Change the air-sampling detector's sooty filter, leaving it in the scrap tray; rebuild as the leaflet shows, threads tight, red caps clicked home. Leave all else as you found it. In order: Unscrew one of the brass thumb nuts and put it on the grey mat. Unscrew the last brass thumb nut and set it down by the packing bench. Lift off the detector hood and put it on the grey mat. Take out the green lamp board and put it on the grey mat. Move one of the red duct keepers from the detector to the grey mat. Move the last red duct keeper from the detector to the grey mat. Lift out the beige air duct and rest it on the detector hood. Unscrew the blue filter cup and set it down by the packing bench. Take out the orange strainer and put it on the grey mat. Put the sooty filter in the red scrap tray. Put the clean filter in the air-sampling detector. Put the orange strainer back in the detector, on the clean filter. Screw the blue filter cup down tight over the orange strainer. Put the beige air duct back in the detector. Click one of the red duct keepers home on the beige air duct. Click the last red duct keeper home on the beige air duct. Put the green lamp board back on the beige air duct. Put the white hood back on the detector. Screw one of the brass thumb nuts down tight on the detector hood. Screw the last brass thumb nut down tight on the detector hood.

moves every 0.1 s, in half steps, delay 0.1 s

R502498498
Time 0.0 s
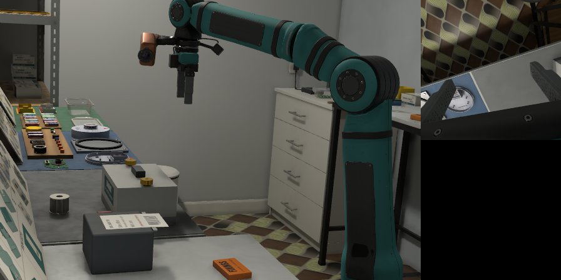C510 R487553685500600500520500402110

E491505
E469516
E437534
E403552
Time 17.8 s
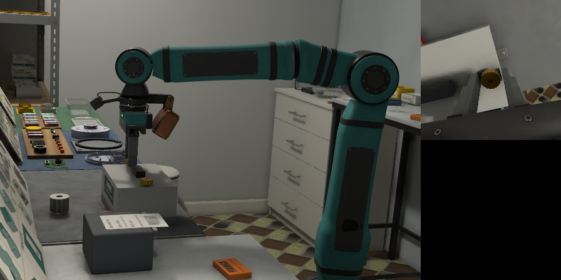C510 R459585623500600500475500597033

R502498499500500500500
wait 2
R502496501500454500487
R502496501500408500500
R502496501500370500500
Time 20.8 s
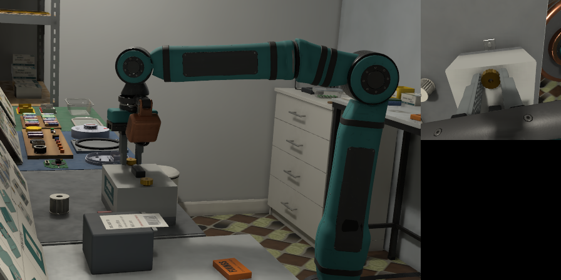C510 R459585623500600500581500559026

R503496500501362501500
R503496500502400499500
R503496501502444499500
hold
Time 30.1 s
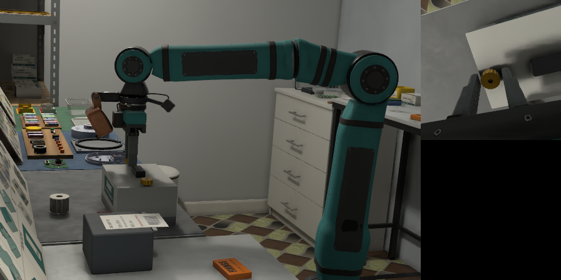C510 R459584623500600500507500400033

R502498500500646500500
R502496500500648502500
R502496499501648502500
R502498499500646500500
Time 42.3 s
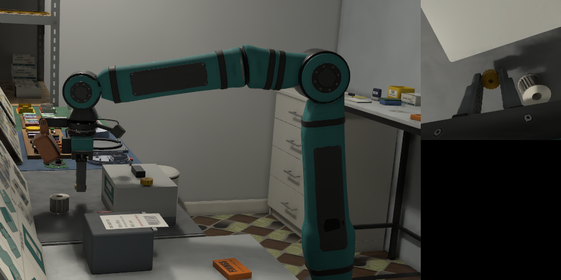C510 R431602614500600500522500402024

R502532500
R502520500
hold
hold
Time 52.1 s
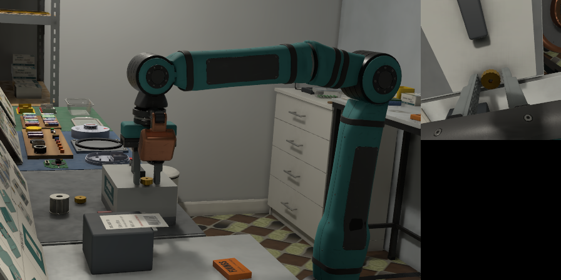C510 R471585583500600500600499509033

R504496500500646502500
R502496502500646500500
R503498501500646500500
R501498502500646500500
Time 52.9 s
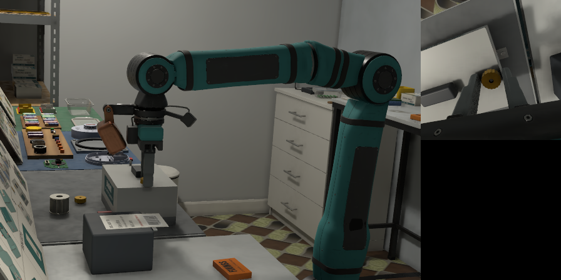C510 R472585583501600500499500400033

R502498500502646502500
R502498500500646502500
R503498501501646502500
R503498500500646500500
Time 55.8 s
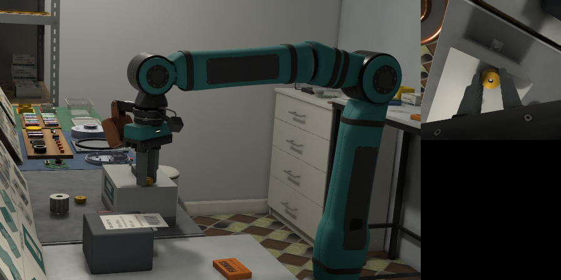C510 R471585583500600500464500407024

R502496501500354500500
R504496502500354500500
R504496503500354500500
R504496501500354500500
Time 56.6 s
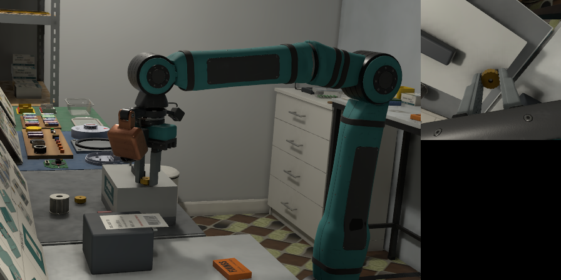C510 R471585582500600500596500473024

R502496502500354500500
R502496502500354500500
R501496502500354500500
R501496503500354500500
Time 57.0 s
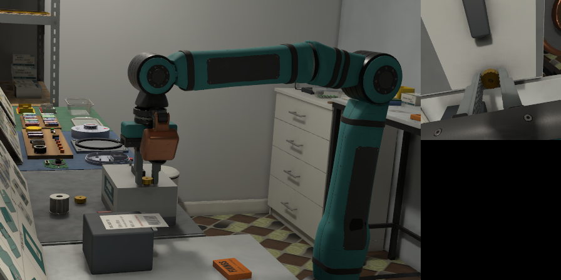C510 R472585582500600500585500553024

R502496501500354500500
R501496502500352500500
R501496502500360500500
R501496502500400500500
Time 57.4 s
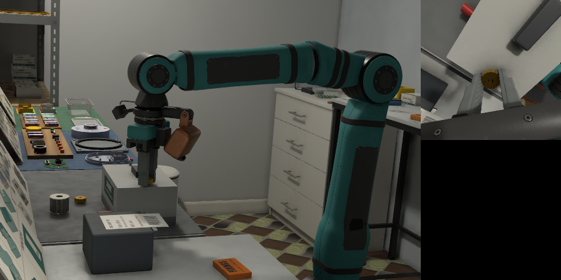C510 R472585583500600500517500599024

R502496502500446500500
hold
hold
hold
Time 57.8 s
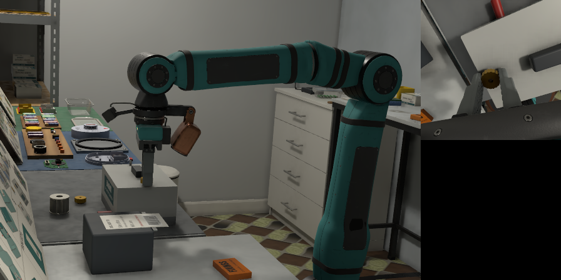C510 R472585583500600500484500599024

hold
R502496502502546500510
R502496502502592500509
R502498502500630500500
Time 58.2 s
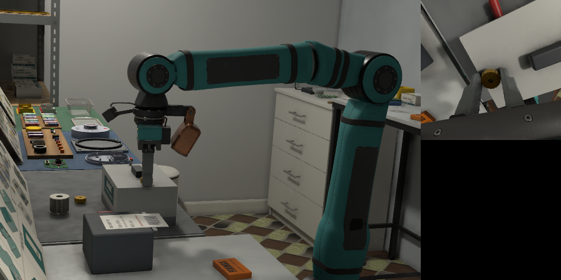C510 R472584583500600500503500600033

R502500500500642500500
R502500500500646500500
R502498499500646500500
R501498502500646500500
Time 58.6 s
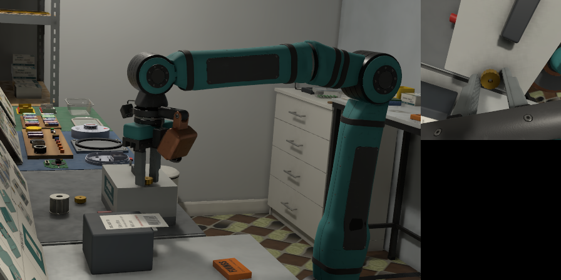C510 R472585583501600500575499566033

R502496501499646502500
R502498501499646502500
R502498501499646502500
R502498500500646500500
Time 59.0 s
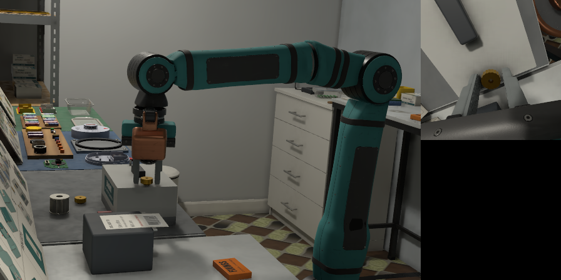C510 R472584583500600500599500489033

R502498502500646500500
R503498501500646500500
R503498501501648502500
R503498500501648501500
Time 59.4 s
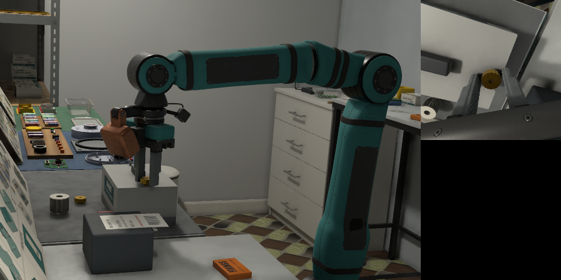C510 R472585583500600500558500419033

R502498501502646501500
R502498501500646500500
R502498500500646500500
R502496500500646500500
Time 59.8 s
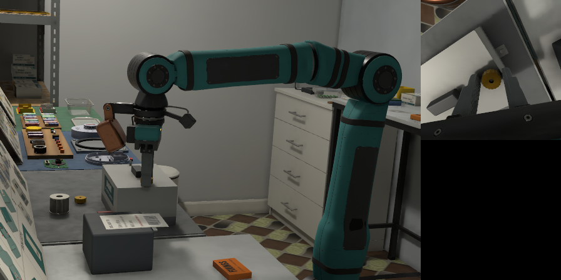C510 R472585583500600500478500402033

R502496500500646500500
R503498501501646502500
R501498502501646502500
R501498501500646500500
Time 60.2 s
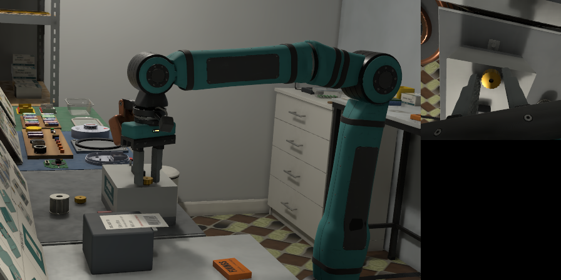C510 R472584583500600500413500450033

R502498501500646500500
R502498501500646500500
R502498500500646500500
R502498500500646500500
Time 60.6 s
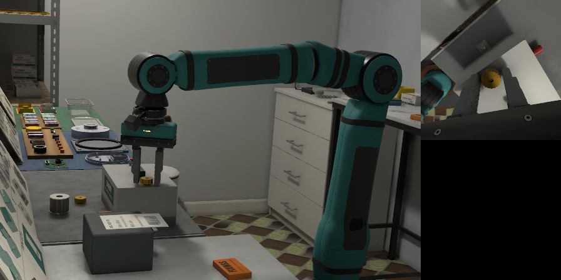C510 R472584583500600500405500531033

R502498499500640500500
R501498502500600500500
R501498501500556500500
hold
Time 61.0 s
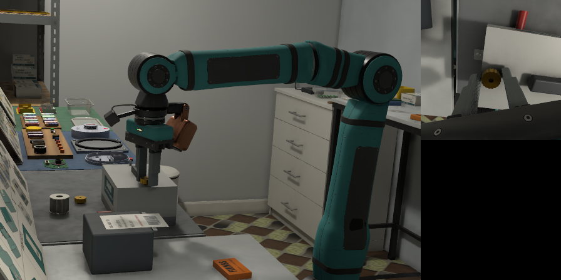C510 R472584583500600500442500581033

hold
hold
hold
R502498501500452500486
R502498501500406500500
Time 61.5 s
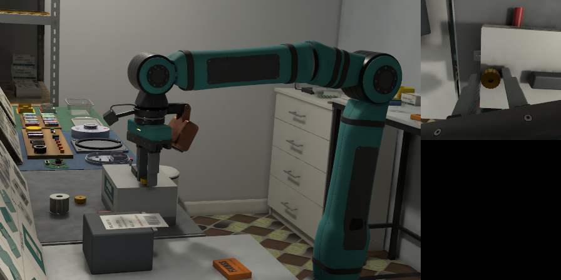C510 R472585583500600500443500582032

R502498501500370500500
R501498501500358500500
R503498501500354500492
R503498501500354500500
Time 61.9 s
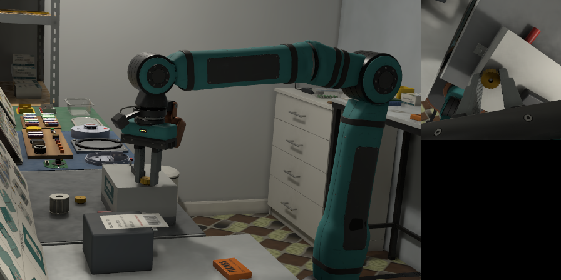C510 R472584583500600500404500526026

R502498500500354500500
R502498500500354498500
R502498501501352498500
R502498501501352498500
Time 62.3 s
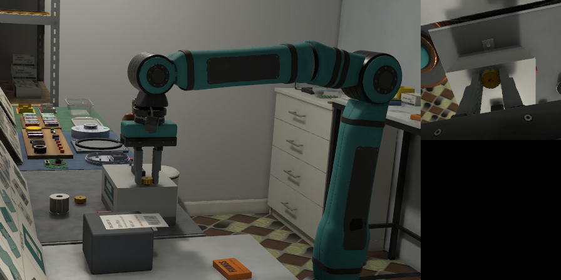C510 R471584583500600500416500446026

R503498500500354500500
R503498500500354500500
R503498501500354500500
R502498501500354500500
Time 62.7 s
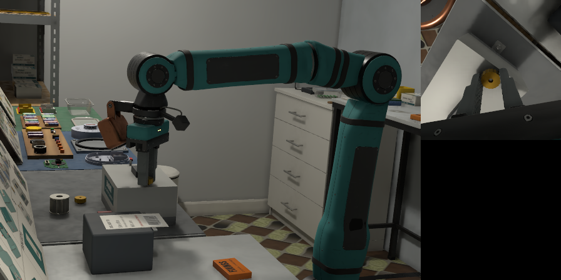C510 R471584583500600500484500401026

R504498502500354500500
R504498503500354500500
R504498501500354500500
R503498502501354498500
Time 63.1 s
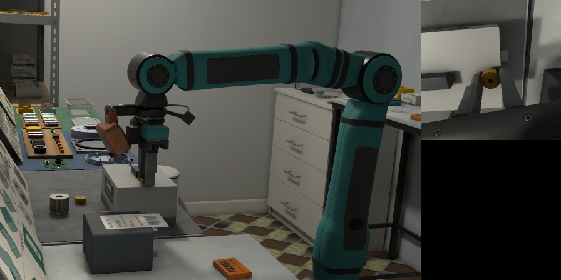C510 R471584582500600500562500422026

R503498503501352499500
R504498502502352499500
R503498503500354500500
R502498502500354500500
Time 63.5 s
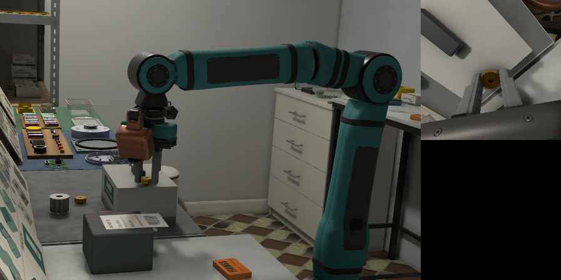C510 R471584582500600500600500494026

R502498502500354500500
R501498502500354500500
R501498503500354500500
R502498501500354500500
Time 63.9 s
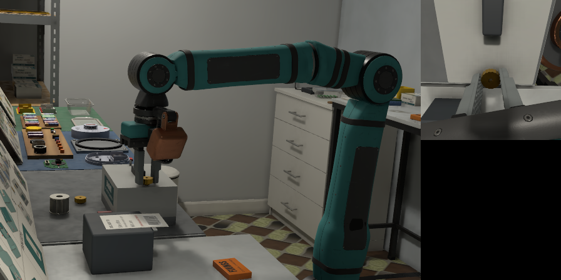C510 R472584582500600500572500570026

R501498502500354500500
R501498502500360500500
R502498501500400500500
R502498502500444500500
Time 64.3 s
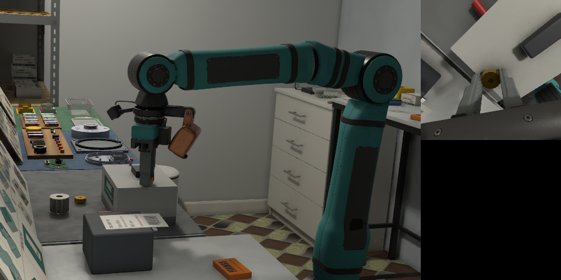C510 R472584583500600500498500600026

hold
hold
hold
hold
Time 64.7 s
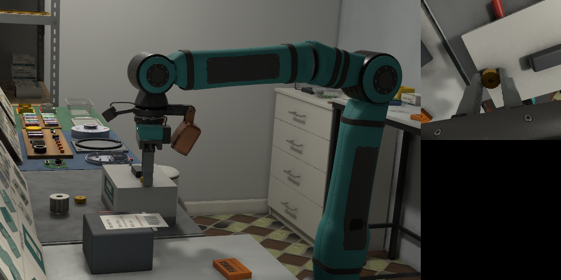C510 R472584583500600500483500599026

R502498502500546500510
R502498502500592500507
R502498500500630500500
R502498500500644500500
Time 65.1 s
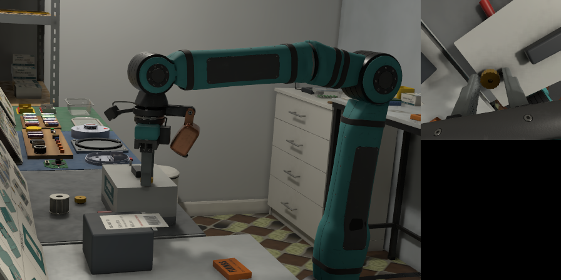C510 R472584583500600500522500597033

R502498500500646500500
R501498502500646500500
R501496502500646500500
R502496501500646500500
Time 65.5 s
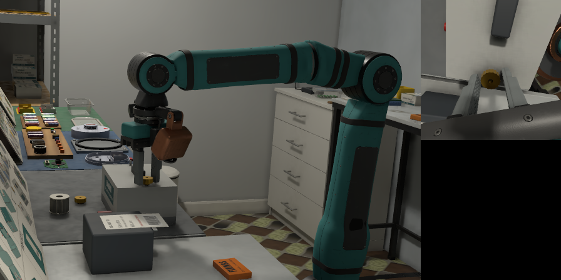C510 R471584583500600500587500549033

R502498501500646500500
R502498501499646502500
R502498500500648502500
R502498500500648502500
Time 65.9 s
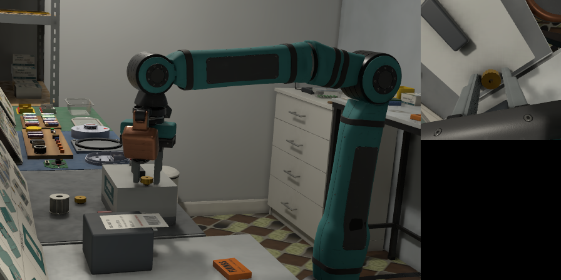C510 R471584583500600500595500468033

R503498501500646500500
R503498501500646500500
R503498500500646500500
R502498501500646500500
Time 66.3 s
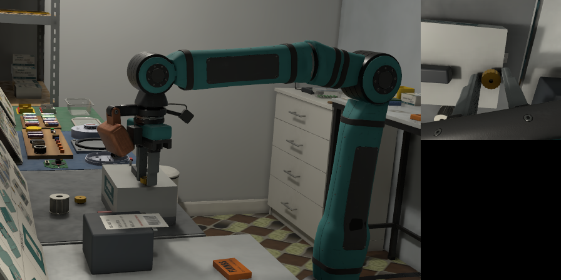C510 R472584583500600500540500408033

R502498501500646500500
R502498500502646500500
R502498500502646500500
R502498500500646502500
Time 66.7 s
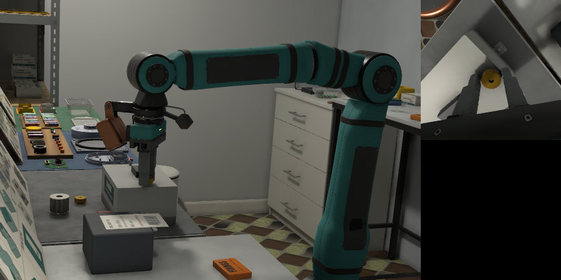C510 R472584583501600500459500409033

R503498501501646502500
R503498500500646500500
R501498501500646500500
R502498501500646500500
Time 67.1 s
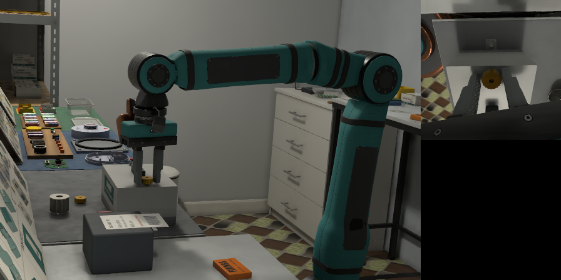C510 R472584583500600500405500469033

R502498501500646500500
R502496500500646500500
R502498500500648500500
R501498502500640500500
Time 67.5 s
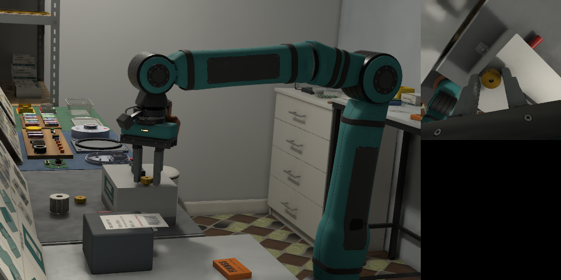C510 R472584583500600500413500550033

R501498502500600500500
R501498501500554500500
hold
hold
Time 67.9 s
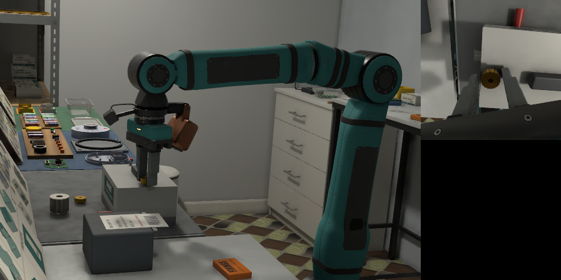C510 R472584583500600500443500582033

hold
hold
R502496501500454500487
R502496501500408500500
R502498501500370500500
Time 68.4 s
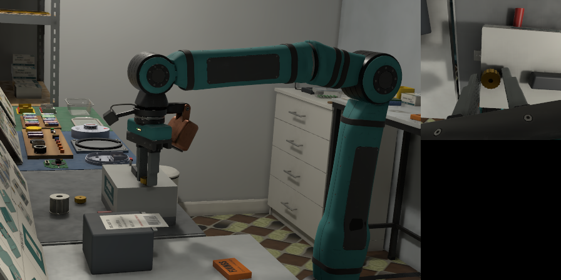C510 R472584583500600500434500575026

R503498500500358500500
R503498501500354500500
R503498501500354500493
R502498500500354500500
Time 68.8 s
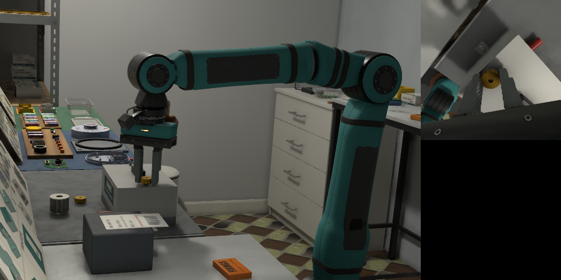C510 R471584583500600500400500506026

R502498500500354500500
R502498501500352500504
R502498501501352498500
R503498500501354498500
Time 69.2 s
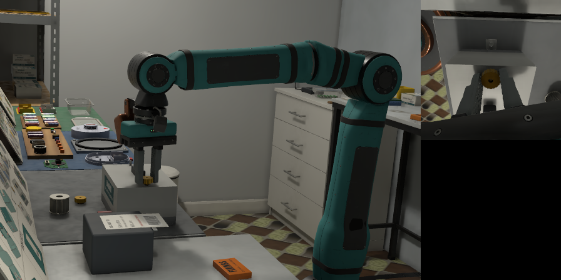C510 R471584583500600500429500430026

R503498500500354500500
R503498501500354500500
R502498501500354500500
R504498502500354500500
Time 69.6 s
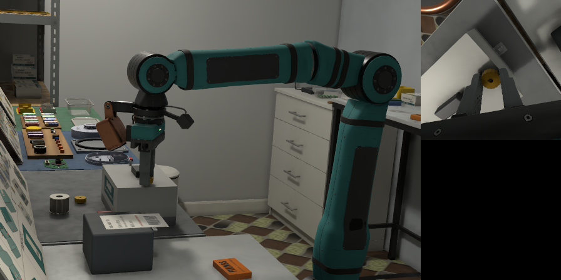C510 R471584583500600500504500400026

R504498501500354500500
R504498501500354500500
R503498502500352500500
R503498503500352500500
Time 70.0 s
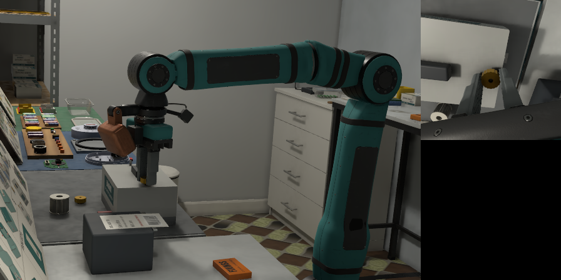C510 R471584582500600500577500436026

R504498502502354499500
R503498501502354499500
R502498502500354500500
R502498502500354498500
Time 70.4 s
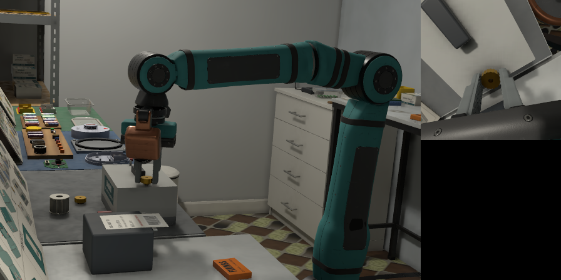C510 R471584582499600500599500514026

R501498502500354498500
R502498501501354498500
R502498501500354500500
R501498502500354500500
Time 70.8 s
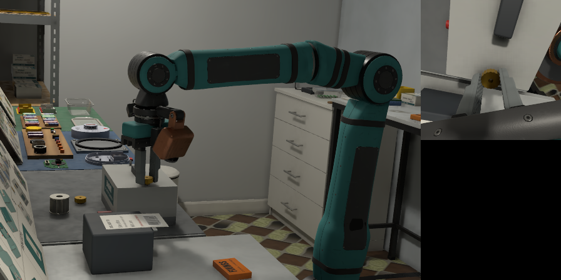C510 R472584582500600500556500583026

R501498502500360500500
R502498501502400499500
R502498502502444500500
hold
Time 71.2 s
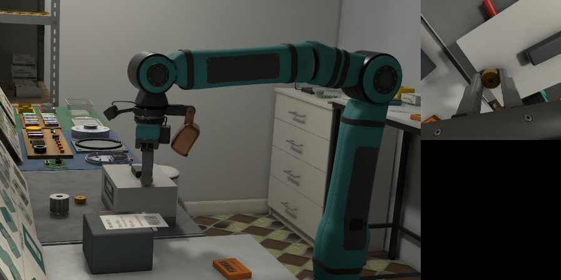C510 R472584583500600500488500599026

hold
hold
hold
R502498500500544500510
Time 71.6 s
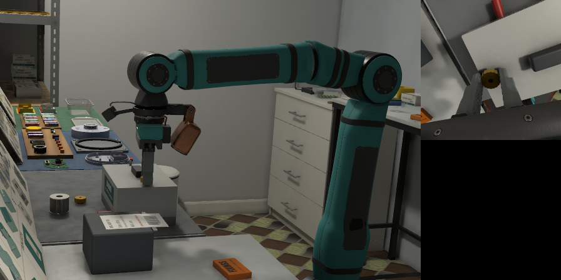C510 R472584583500600500483500599026

R502498500500586500508
R502498500500622502500
R502498502500632502500
R502496502500636502500
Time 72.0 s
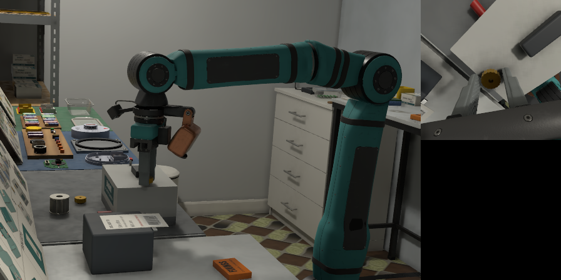C510 R472584583500600500538500592034

R501496502500636500500
R501498502500636500500
R501498501500636500500
R502498501499638502500
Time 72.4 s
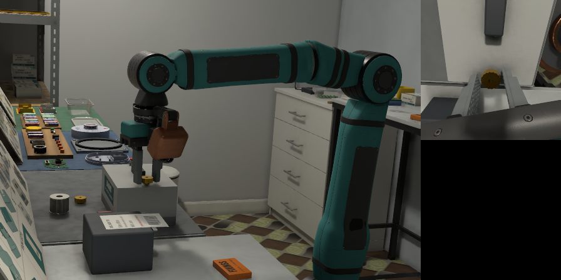C510 R471584583500600501592500539034

R502498501499638502500
R502498500500636502500
R502498500500636500500
R502498500500636500500
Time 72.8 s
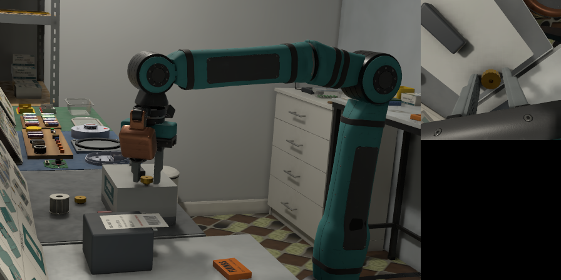C510 R471584583500600501593500463034

R503498501500636500500
R503498501501636502500
R503498500500630503500
R502498501499594502500
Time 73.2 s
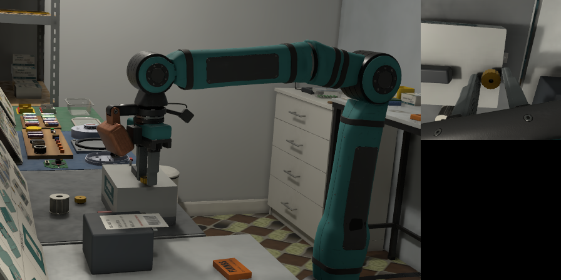C510 R472584583500600501540500409034

hold
R501498502500518500500
R502498500
hold
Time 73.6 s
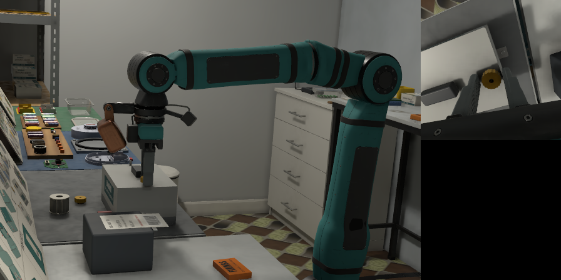C510 R472584583500600500519500402034

hold
R502498500500456500486
R502498500500414500500
R502498500500378500500
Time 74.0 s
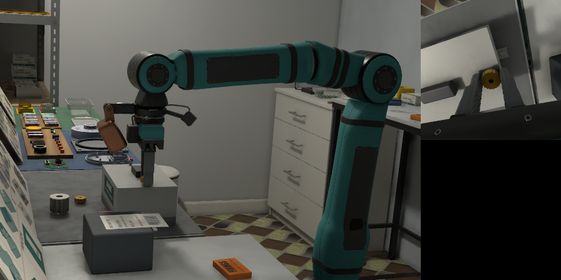C510 R472584583500600501537500407026

R502498501500368500500
R502498501500364500500
R501498501500364500492
R503498500499364498500
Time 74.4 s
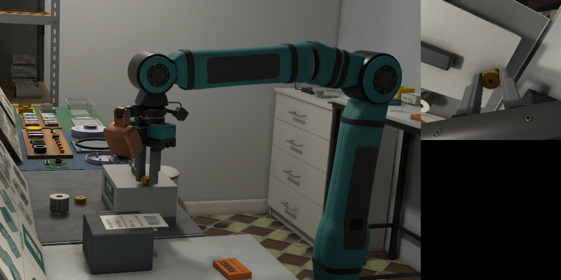C510 R472584583500600500591501458026

R503498501499364498500
R502496501500364500500
R502496500500364500500
R502496500500364498500
